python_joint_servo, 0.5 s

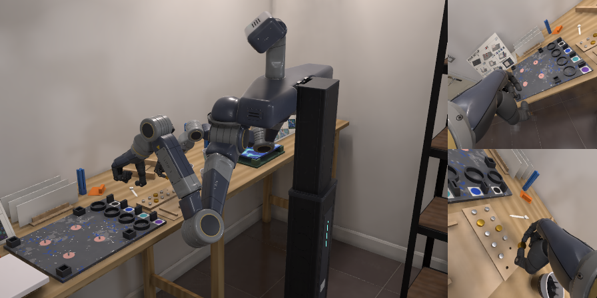R joints 40 44 -78 94 28 -68 27, 525 -87 65, 0 0 -100, 94 34 0, 6, tips 18 31 106, 18 61 108, 7 44 67, -10 40 59, -21 40 54. L joints 98 56 -47 127 74 -106 7, 322 381 273, 0 0 -100, -100 0 0, 15, tips 17 -26 107, 17 -68 108, 6 -44 74, -10 -40 66, -21 -39 60. Torso joints 620. Base. Camera -589 1463 934, 45 -82 -36, -88 -48 0
right.servo_j([0.694, 0.763, -1.369, 1.647, 0.482, -1.179, 0.464])
right.gripper.move(0.006)
right.move_thumb(0.018, 0.031, 0.106)
right.move_index(0.018, 0.061, 0.108)
right.move_middle(0.007, 0.044, 0.067)
right.move_ring(-0.010, 0.040, 0.059)
right.move_little(-0.021, 0.040, 0.054)
left.servo_j([1.711, 0.983, -0.813, 2.215, 1.293, -1.842, 0.120])
left.gripper.move(0.015)
left.move_thumb(0.017, -0.026, 0.107)
left.move_index(0.017, -0.068, 0.108)
left.move_middle(0.006, -0.044, 0.074)
left.move_ring(-0.010, -0.040, 0.066)
left.move_little(-0.021, -0.039, 0.060)
torso.move(0.620)
base.move(0.000, 0.000, 0.000)

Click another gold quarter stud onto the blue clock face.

right.servo_j([1.009, 0.777, -1.315, 1.865, 0.532, -1.381, 0.460])
right.gripper.move(0.000)
right.move_thumb(0.017, 0.035, 0.104)
right.move_index(0.019, 0.054, 0.105)
right.move_middle(0.007, 0.045, 0.065)
right.move_ring(-0.010, 0.042, 0.057)
right.move_little(-0.021, 0.041, 0.052)
left.move_middle(0.006, -0.044, 0.073)
